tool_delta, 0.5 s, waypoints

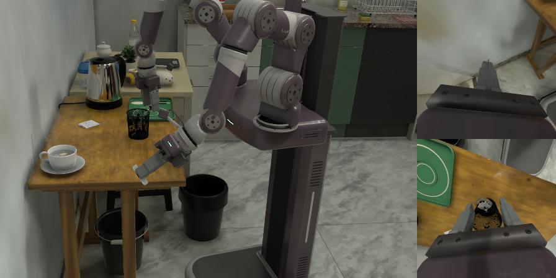R -185 642 1701, 10 99 7, 57 0 -82, 58. L -143 599 1102, -77 61 -15, 27 54 80, 0. Base. Camera 1512, 2 41 91, 100 -4 0

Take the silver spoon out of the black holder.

R501498501 L500500500500500500500 B500500500
